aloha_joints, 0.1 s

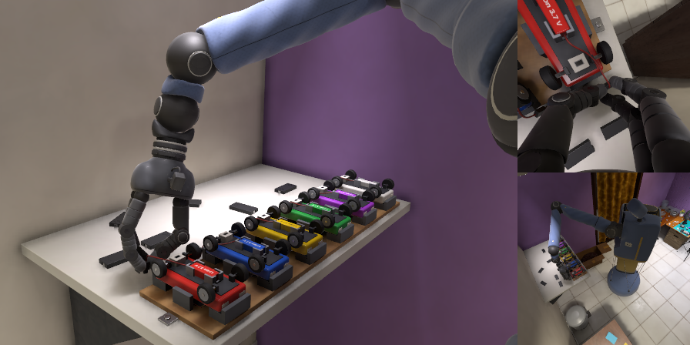R joints 15 107 -32 119 -50 21 95, 515 -586 845, 15 35 -93, 91 33 27, 0, tips 0 -5 174, 15 18 179, -15 3 175. Torso joints 589. Base. Camera 356 108 1231, -4 -95 -31, -100 3 3
[0.255, 1.870, -0.567, 2.078, -0.874, 0.361, 1.663, 0.00, 0.000, -0.005, 0.174, 0.015, 0.018, 0.179, -0.015, 0.003, 0.175, 0.589, 0.000, 0.000, 0.000]

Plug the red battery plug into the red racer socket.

[0.251, 1.860, -0.583, 2.072, -0.859, 0.353, 1.652, 0.00, 0.000, 0.009, 0.167, 0.015, -0.002, 0.171, -0.015, -0.005, 0.171, 0.589, 0.000, 0.000, 0.000]
